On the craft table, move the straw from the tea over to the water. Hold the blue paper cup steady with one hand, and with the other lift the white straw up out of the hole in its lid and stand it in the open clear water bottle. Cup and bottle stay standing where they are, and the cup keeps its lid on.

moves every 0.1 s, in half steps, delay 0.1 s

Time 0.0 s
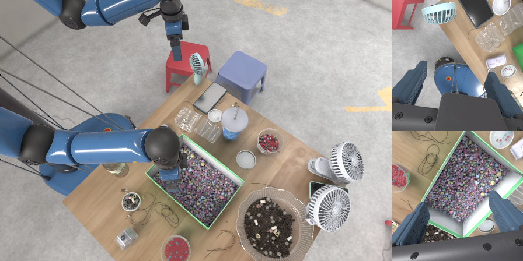C565 R481676296500600500491500600094e402632302 L480661405500600500509500400094e404626410

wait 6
R508502503494490498500 L508500490494508498460
R517504506489478496500 L519500482489518494460
R524506511485468495500 L529500474486524493460
R529506515481460493500 L533498467483528489460
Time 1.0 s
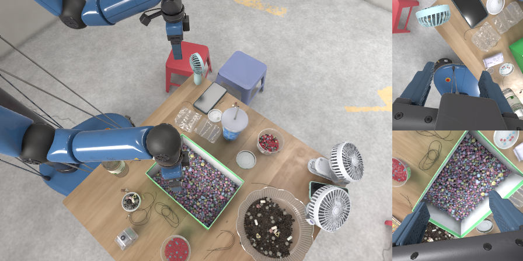C565 R482677296502600496483504598094e403632303 L482661403502600496502496400066e405626410

R534504517476452491500 L538494459479534486460
R539502521474448490500 L542492454476538483460
R544498526469442493500 L546488451475540480460
R546494532464434493500 L547482447472540477460
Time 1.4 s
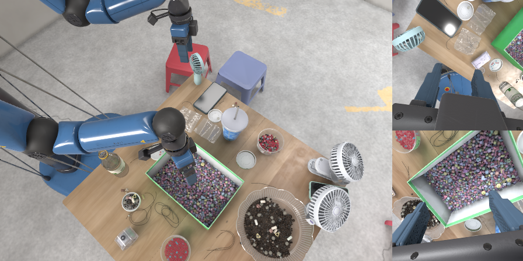C565 R490678300511597481451522585094e404631307 L491660394508598480476482405042e409624410

R550490539462430495500 L550476444472538473473
R549486546457428495500 L550470444470538470500
R549480554455426496500 L549464446471536468500
R548476562452426497500 L551458448472532464514
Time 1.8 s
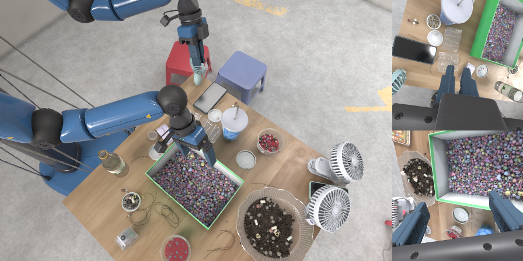C565 R501676308530588463419544539094e405630313 L501655381516588456445471422006e414620410

R545472569449426499500 L549454452473530463500
R541468574447428500500 L550450456473526463500
R536468581445432499500 L547446464475520463500
R531468586448434498500 L545446470477516464500
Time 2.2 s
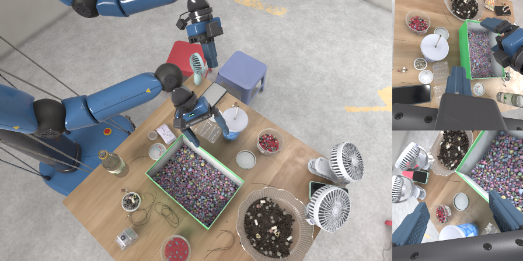C565 R511670323554572455416545472094e405629320 L513646370525571434421475443006e419616411

R524468587449440499500 L543448475478514467500
R518468585450446497500 L537450479479510469500
R513472581455452496500 L535454487483506470500
R508476573460458498500 L531460492488502474500
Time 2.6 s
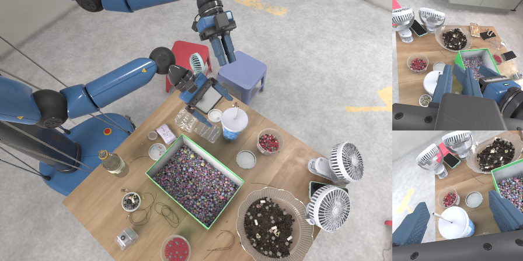C565 R517663343574554460441524423094e404628326 L522634364533551421411489456020e423612412

R503480563467466498500 L525466494490500480500
R500484547475474497500 L518474496492500487500
R499492525486486497500 L509486499495500492500
hold
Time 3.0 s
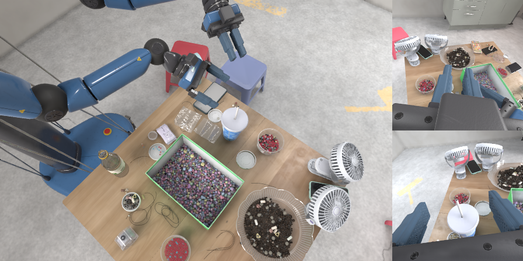C565 R518658357584543468464501407094e403628329 L528627363539539416410499457020e425610412

L498500499
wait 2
R500498500
hold
R500496500
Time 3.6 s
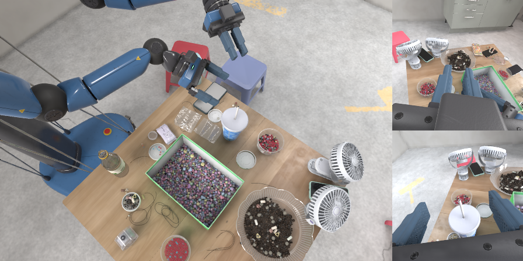C565 R518658357585542469466500406094e403628329 L528626363540537416410500457020e425610412

hold
hold
hold
R498502499 L500502500
R498512499e500510500 L500510500e502510501
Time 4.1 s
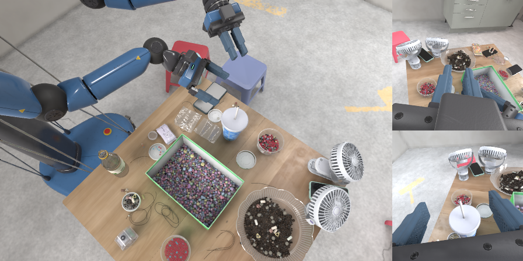C565 R518658357585542469466500406094e403628329 L528626363540537416410500457020e425610412

R500522500e500524500 L500522500e502522501
R500532500e500536500 L500534500e500534500
R502542501e500540500 L500542500e500540500
R500552500e502540501 L500550500e500542500
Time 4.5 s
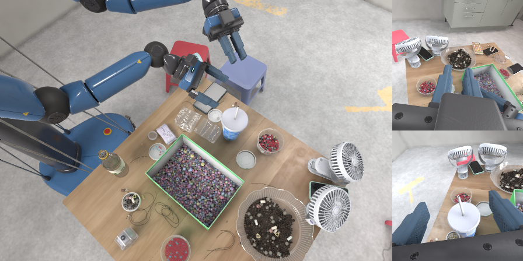C565 R518663357585542469466500406094e403632329 L528631363540537416410500457020e425615412

R500546500e500540500 L500546500e500540500
R500542500e500540500 L498542499e500540500
R500536500e500540500 L498536499e500538500
R498536499e500540500 L498536499e500538500
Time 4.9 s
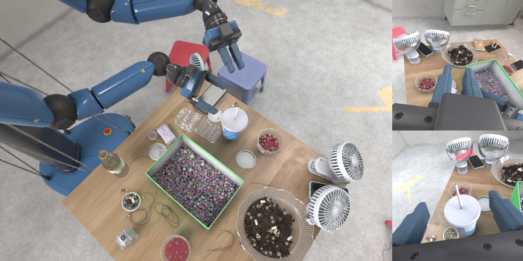C565 R518673357585542469466500406094e403641330 L528642363540537416410500457020e425624412

R498536499e500538500 L500534500e502538501
R499538502e500538500 L500538500e502538501
R499536502e500540500 L500538500e502538501
R500538500e500540500 L500538500e502540501
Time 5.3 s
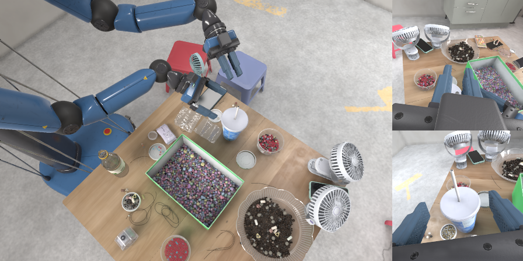C565 R518682357585542469466500406094e403650330 L528650363540537416410500457020e425632412

R500538500e500540500 L500538500e500540500
R500538500e500540500 L500538500e500540500
R500538500e500540500 L498538499e500540500
R500538500e500540500 L498538499e500538500
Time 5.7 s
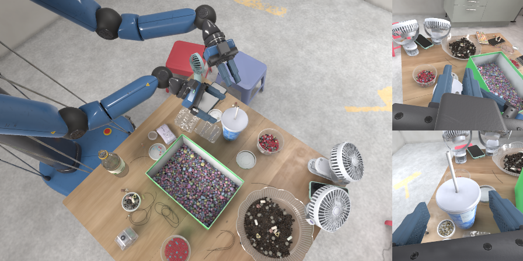C565 R518690358585542469466500406094e403659330 L528659363540537416410500457020e425641412

R500538500e500540500 L500538500e502538501
R500540500e500540500 L500538500e502540501
R498534499e500540500 L500534500e500540500
R498524499e498540499 L500526500e502538501
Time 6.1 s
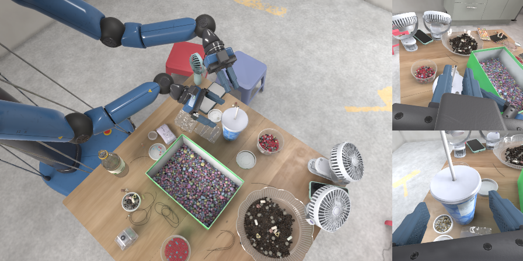C565 R518699358585542469466500406094e403667330 L528668363540537416410500457020e425650412

R500512500e500524500 L498512499e502522501
R500504500 L498502499
hold
hold
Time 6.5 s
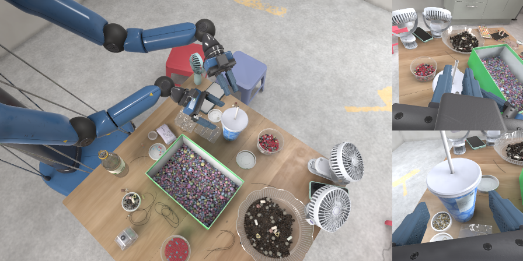C565 R519703358585542469466500406094e403673329 L528671363540537416410500457020e425655412

hold
R505516498 L505506491
R514532497 L511512481
R528546493 L518516468500502500500
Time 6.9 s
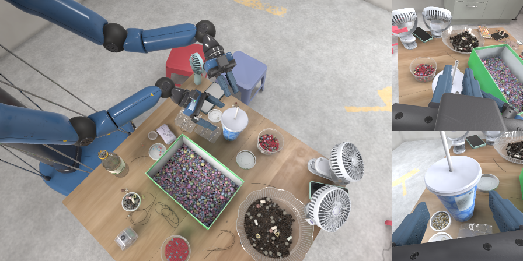C565 R519705357585542469466500406094e404672330 L529672362540537416410500457020e425655412

R543556488 L521518461
R549548484 L517516466
R549532484 L511512476
R540520485 L509506482
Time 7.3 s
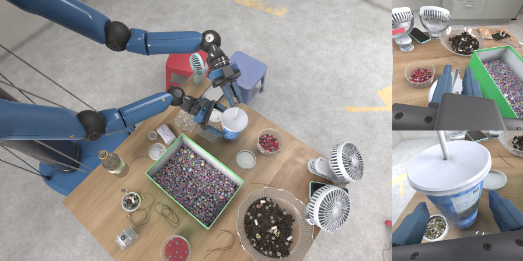C565 R529716354585542469466500406094e412667332 L533676354539537416409500458020e430650409

R529514489 L507506481
R526512492 L508506484
R522510493 L507506488
R513506494 L503504492
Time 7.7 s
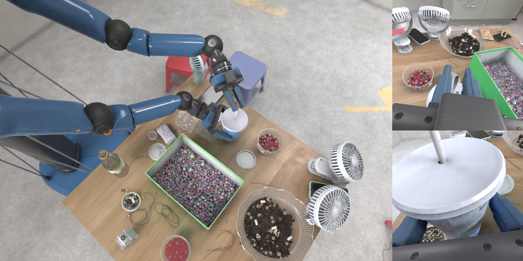C565 R536719352585542469466500406094e422660335 L534677350539537416409500458020e432647407

hold
hold
R497498501499500502497 L500498500500500500488
L500500500
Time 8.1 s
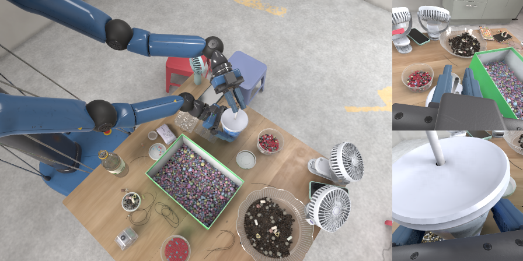C565 R536720351585542469466500406094e424657336 L535677350539537416409500458020e433646406

R500500500500500500500
R500500500500500500497
hold
R500498500501500498497
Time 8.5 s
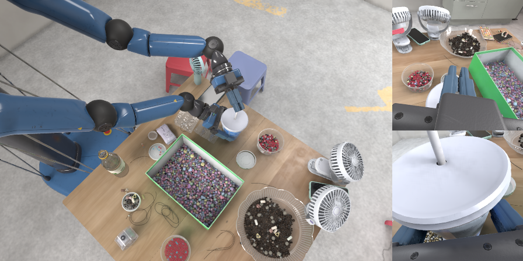C565 R536720351585543469466500406088e424657336 L535678350539537416409500458006e433646406

hold
R500500500500500500497
hold
hold
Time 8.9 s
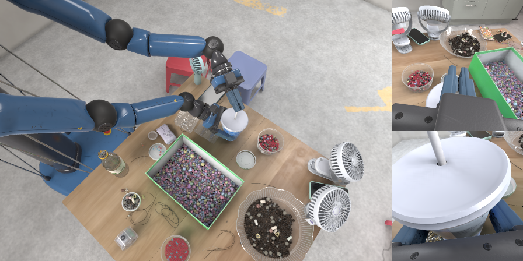C565 R537720352585542469466500406084e424657336 L535678350539537416409500458006e433646406

hold
R500500500500500500497
hold
hold
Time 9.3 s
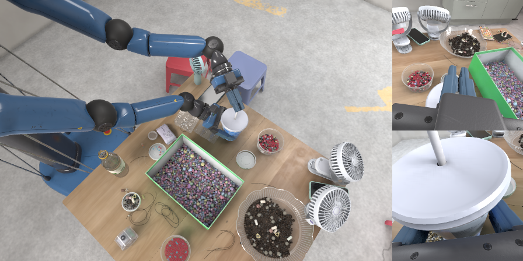C565 R537720352585542469466500406083e425657336 L535678350539537416409500458006e433646406

hold
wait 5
L500490500
L500478500
L500462500
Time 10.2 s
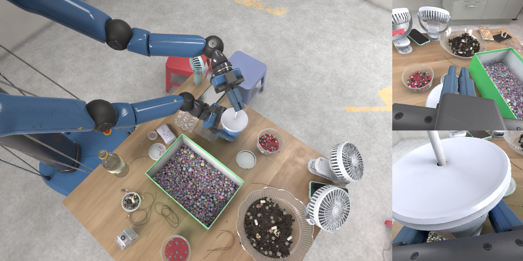C565 R537719352585542469466500406082e425657336 L535676350539537416409500458006e433646406

L500448500
L500428500
L500408500
L500396500
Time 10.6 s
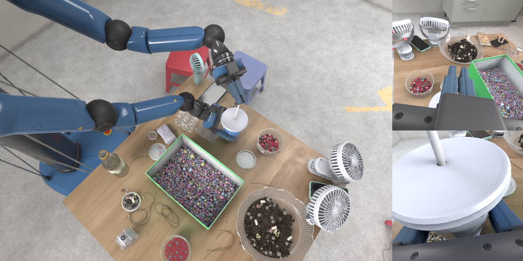C565 R537720352585542469466500406082e425657336 L535662350539537416409500458006e432647406

L500394500
L501394503
L502398507
L504416523500502500500
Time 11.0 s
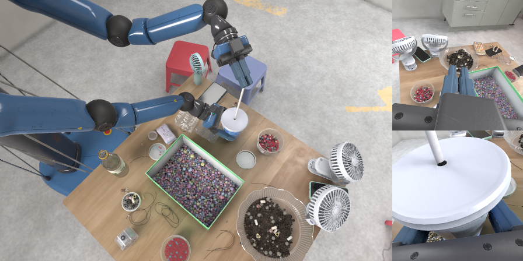C565 R537720352585542469466500406082e425657336 L535639350539538416409500458006e435642406

R498500499500500500512 L504436536
L503456537500502500500
L502470535
L500476534500504500500
